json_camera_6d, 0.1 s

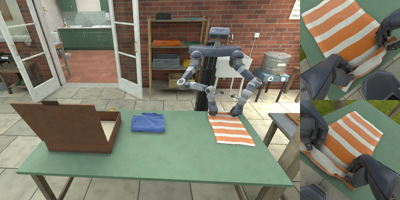R 603 120 1545, 19 61 77, 11 77 -63, 13, tips 15 33 125, 21 61 125, 4 61 125, -12 60 122, -27 62 110. L 763 121 1540, -11 35 93, 19 -91 36, 3, tips 15 -38 124, 20 -56 125, 3 -57 125, -13 -51 121, -27 -52 109. Base. Camera 1744, -2 -85 -52
{"right": {"position": [0.603, 0.120, 1.545], "rotation": [0.976, -0.201, -0.080, 0.106, 0.766, -0.634], "gripper": 0.013, "thumb": [0.015, 0.033, 0.125], "index": [0.021, 0.061, 0.125], "middle": [0.004, 0.061, 0.125], "ring": [-0.012, 0.060, 0.122], "little": [-0.027, 0.062, 0.110]}, "left": {"position": [0.763, 0.121, 1.540], "rotation": [-0.976, -0.215, -0.034, 0.189, -0.913, 0.362], "gripper": 0.003, "thumb": [0.015, -0.038, 0.124], "index": [0.020, -0.056, 0.125], "middle": [0.003, -0.057, 0.125], "ring": [-0.013, -0.051, 0.121], "little": [-0.027, -0.052, 0.109]}, "base": [0.000, 0.000, 0.000]}

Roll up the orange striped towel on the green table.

{"right": {"position": [0.603, 0.121, 1.544], "rotation": [0.977, -0.204, -0.060, 0.103, 0.702, -0.705], "gripper": 0.018, "thumb": [0.014, 0.030, 0.124], "index": [0.021, 0.064, 0.125], "middle": [0.004, 0.063, 0.125], "ring": [-0.012, 0.062, 0.122], "little": [-0.027, 0.065, 0.110]}, "left": {"position": [0.763, 0.121, 1.540], "rotation": [-0.976, -0.215, -0.034, 0.188, -0.913, 0.361], "gripper": 0.000, "thumb": [0.019, -0.067, 0.110], "index": [0.020, -0.041, 0.118], "middle": [0.004, -0.047, 0.121], "ring": [-0.013, -0.051, 0.121], "little": [-0.027, -0.052, 0.109]}, "base": [0.000, 0.000, 0.000]}
